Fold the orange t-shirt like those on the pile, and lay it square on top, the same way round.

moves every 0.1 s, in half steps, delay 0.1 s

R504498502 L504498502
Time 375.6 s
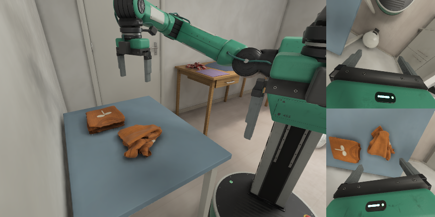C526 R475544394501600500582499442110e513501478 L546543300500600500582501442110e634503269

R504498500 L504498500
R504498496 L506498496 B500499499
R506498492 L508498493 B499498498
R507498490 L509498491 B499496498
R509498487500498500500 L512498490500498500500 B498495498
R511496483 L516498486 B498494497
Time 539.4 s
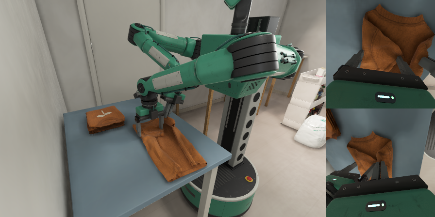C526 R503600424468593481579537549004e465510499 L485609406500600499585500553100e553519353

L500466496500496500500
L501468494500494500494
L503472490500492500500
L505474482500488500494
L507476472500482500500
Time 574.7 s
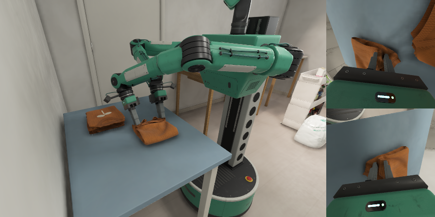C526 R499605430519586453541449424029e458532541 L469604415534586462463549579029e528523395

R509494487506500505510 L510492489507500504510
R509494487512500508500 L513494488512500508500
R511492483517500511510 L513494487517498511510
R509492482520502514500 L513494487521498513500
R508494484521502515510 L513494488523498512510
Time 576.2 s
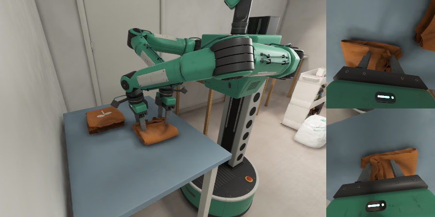C526 R500605425491599495547500412057e463516503 L473605412509599505454499589057e544521362

R487500525e495494527 L487498527
R487498527 L486498529500500500497
R486498529 L486498529
R486498529 L487498527
R488500523 L491500522
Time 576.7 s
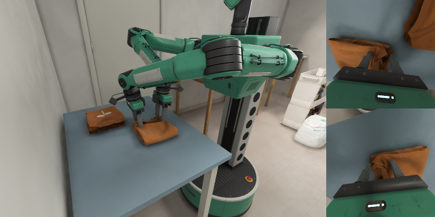C526 R496605432491599495547500412058e461515511 L469605419509599505454500589054e540522368

R493500519 L493498519
R497498510 L497498510
hold
hold
hold
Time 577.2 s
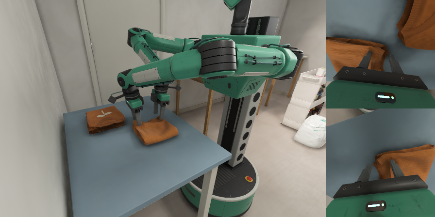C526 R494605435491599495547500412058e461515515 L468605422509599505454500589054e538523371

L502498501
R502498501500500500496
R502492501 L500490500
R503482499 L501482498500500500497
R503474499 L501474498
R504472500500500500495 L501472498500500500497
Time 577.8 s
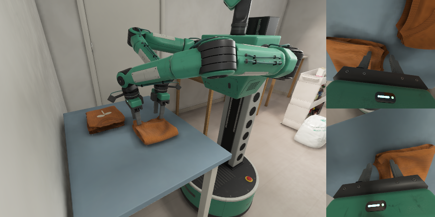C526 R494603435491599495547500412054e461515516 L467603422509599505454499589051e538522371

R508476493 L504474488502500501500
R514480480502502501497 L510478476503498504497
R523480463505502503500e513484444 L521480459504498504500
R532482449508500506496e519482422 L530482446507500504497
R538486443508500506500e524486416 L533484438509500504500
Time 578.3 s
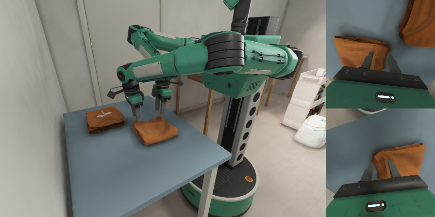C526 R497598431490599496546501411046e462511511 L469597417507599507453497588045e542518366

R538490443509500504500 L532490440509500504500
R535494448507500504500 L530496446509500504500
R532500454506500505497 L530502450507498504497
R530508454506500505500 L528506454506498505500e540504460
R529510452509498504500 L525508454506498505500
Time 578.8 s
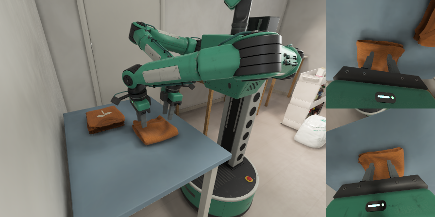C526 R506596417485599504546510412039e469509490 L477596402503599515453488588039e555519351

R527512455509498504500 L527510455507498504500
R526512457506500505497 L526514457507498504497
R522512464504500504500 L521510463507498504500
R520508470505498503500 L517508471505500503500
R511504483 L513504484504500502500
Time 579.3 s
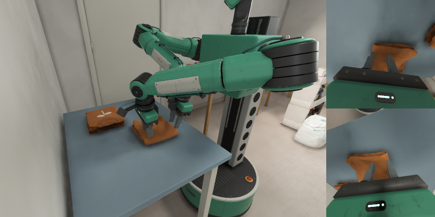C526 R513599404481598511546519413036e477512473 L483599390499598522452480586036e566521341

R504500496
L501498503
hold
hold
hold
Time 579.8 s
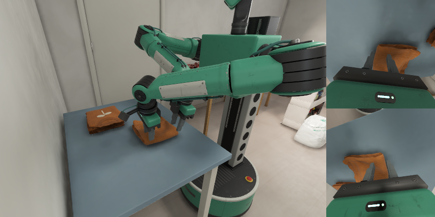C526 R514600402480597512546520414036e479513470 L484600387498597523452479585036e569522339

L501498503
R498498504 L500498504
hold
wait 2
R501504503 L498504504
R500510504e502502496 L498510504
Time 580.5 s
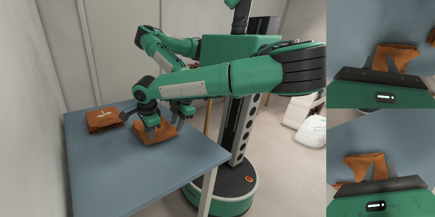C526 R514600402480597512546520414036e479513470 L484600387498597523452479585036e569522339

R500516504 L498516504
R500518504 L498516504
R500520504 L498520504
R499520506 L498520504
R499520506500502500500 L498520504
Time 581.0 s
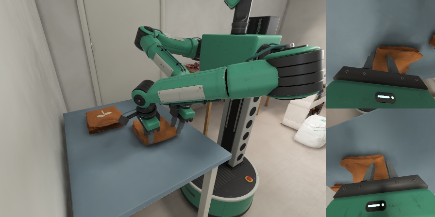C526 R514604403480597512546520414036e479515470 L484604388498597523452479585036e567525339

R500518504 L498518504
R501514503 L498516504
R501512503 L498512504
hold
L501500503497500501500
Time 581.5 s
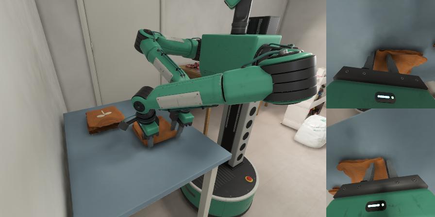C526 R514609403481597513545520413036e479518469 L483609388498597523452479585036e566527340

hold
L501498503500500500500
hold
R499500502
hold
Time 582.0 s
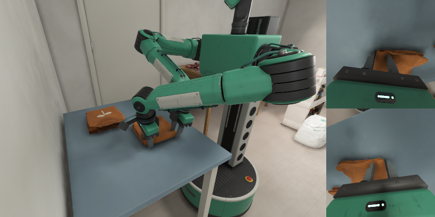C526 R514610403481597513546520413036e479518469 L483609388498597523452479585036e566527340

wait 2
R501500503 L501502503
R500502504499500502496 L501504503500500500496
R499504506 L500504504
R497504505500500500494 L498502508500500500493
R496502507 L498502508
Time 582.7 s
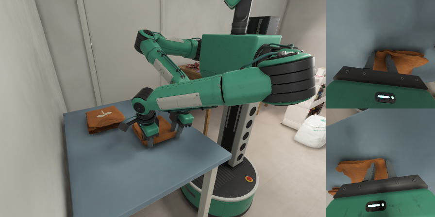C526 R513610404480597512545521413032e479518469 L483610388498597523452479585032e566528340

R496502507500500500497 L499504506498500499497
R499502506 L499502506
R499502506498500499494 L498502508499500502494
R496502507 L498502508
R496502507500500500496 L499504506498500499496
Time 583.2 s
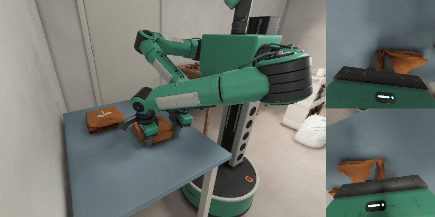C526 R513611405480597512545520413019e478519470 L482610390497597523452479585019e565528341

L499502506
R499502506500500500493 L498502508500500500494
R498502508
R496502507500500500494 L499504506500500500493
R496502507500500500494 L498502508498500499493
